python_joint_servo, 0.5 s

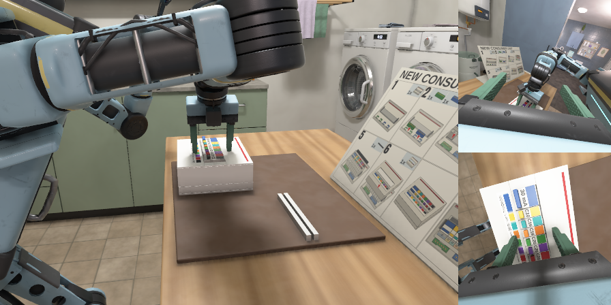R joints 130 26 -101 116 -85 67 12, 423 -23 89, 6 23 -97, 97 -23 0, 69. L joints 66 26 5 134 -83 78 -1, 400 131 342, 25 -97 -7, -96 -25 7, 110. Torso joints 398. Base. Camera 182 -755 344, 34 88 -33, 93 -36 -1
right.servo_j([2.264, 0.456, -1.766, 2.018, -1.489, 1.166, 0.205])
right.gripper.move(0.069)
left.servo_j([1.155, 0.446, 0.080, 2.341, -1.457, 1.358, -0.013])
left.gripper.move(0.110)
torso.move(0.398)
base.move(0.000, 0.000, 0.000)

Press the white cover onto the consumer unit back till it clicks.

right.servo_j([2.344, 0.481, -1.727, 2.048, -1.400, 1.205, 0.204])
right.gripper.move(0.090)
left.servo_j([1.167, 0.448, 0.079, 2.341, -1.456, 1.359, -0.006])
torso.move(0.396)
